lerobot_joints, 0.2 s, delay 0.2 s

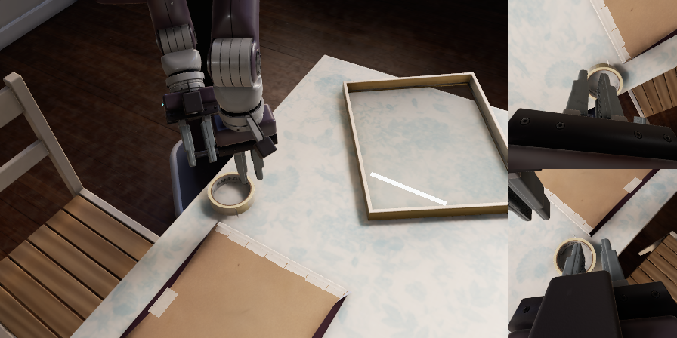R joints -26 39 40 97 27 -45 -10, 509 -50 115, 74 1 -67, 10 -99 10, 26. L joints -18 62 12 58 -1 46 -160, 576 29 126, 4 0 -100, 3 -100 0, 16. Torso joints 743. Camera 1122 -15 755, -66 6 -75, 19 98 -9
{"right_j1.pos": -26.1, "right_j2.pos": 39.5, "right_j3.pos": 40.0, "right_j4.pos": 97.3, "right_j5.pos": 26.9, "right_j6.pos": -45.1, "right_j7.pos": -9.8, "right_grip.pos": 28, "left_j1.pos": -17.6, "left_j2.pos": 61.8, "left_j3.pos": 11.7, "left_j4.pos": 57.8, "left_j5.pos": -1.1, "left_j6.pos": 46.2, "left_j7.pos": -159.9, "left_grip.pos": 17, "t1.pos": 743.3}

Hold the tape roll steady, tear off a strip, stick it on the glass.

{"right_j1.pos": -26.1, "right_j2.pos": 38.2, "right_j3.pos": 40.8, "right_j4.pos": 97.3, "right_j5.pos": 27.1, "right_j6.pos": -44.5, "right_j7.pos": -10.1, "right_grip.pos": 28, "left_j1.pos": -17.6, "left_j2.pos": 61.4, "left_j3.pos": 11.2, "left_j4.pos": 58.4, "left_j5.pos": -1.2, "left_j6.pos": 46.5, "left_j7.pos": -159.8, "left_grip.pos": 17, "t1.pos": 714.2}
